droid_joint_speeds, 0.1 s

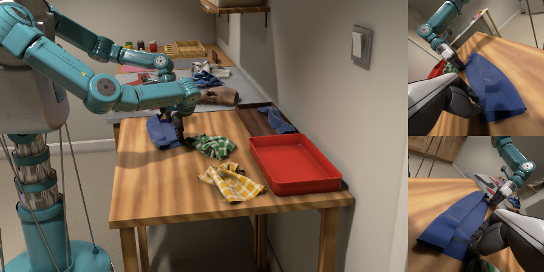R joints 52 15 -44 55 75 -75 -77, 521 -105 16, 0 0 -100, -7 100 0, 0, tips 15 37 125, 16 53 126, 7 44 74. L joints 53 26 -60 67 85 -62 -62, 508 109 16, 0 0 -100, -8 100 0, 0, tips 15 -41 124, 16 -57 126, 6 -43 74. Torso joints 342. Base. Camera 338 -1582 603, 17 92 -37, 98 -19 -3

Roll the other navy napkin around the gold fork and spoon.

[0.01, -0.03, 0.00, -0.04, 0.00, 0.01, -0.02, 1.00, 0.000, 0.000, 0.000, 0.000, 0.000, 0.000, 0.000, 0.000, 0.000, 0.01, -0.02, -0.01, -0.01, -0.01, 0.00, 0.01, 1.00, 0.000, -0.013, 0.001, 0.000, 0.000, 0.000, 0.000, 0.000, 0.000, 0.000, 0.000, 0.000, 0.00]
